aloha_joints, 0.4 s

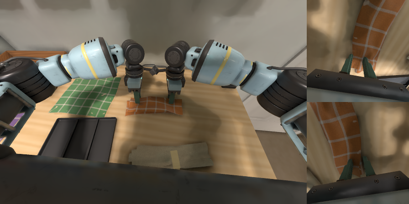R joints 113 15 -87 80 90 -94 -29, 524 -48 16, -17 -1 -99, 98 7 -17, 31. L joints 112 25 -85 86 94 -96 -24, 510 106 18, -24 -2 -97, -97 -7 24, 30. Torso joints 341. Base. Head 5 55. Camera 208 6 430, 57 5 -82, 9 -100 0
[1.958, 0.434, -1.487, 1.507, 1.647, -1.674, -0.417, 0.27, 1.980, 0.267, -1.515, 1.403, 1.579, -1.648, -0.508, 0.28, 0.341, 0.000, 0.000, 0.000, 0.087, 0.961]

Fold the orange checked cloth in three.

[1.960, 0.444, -1.488, 1.537, 1.629, -1.663, -0.398, 0.35, 1.980, 0.273, -1.516, 1.421, 1.572, -1.645, -0.505, 0.31, 0.341, 0.000, 0.000, 0.000, 0.087, 0.960]
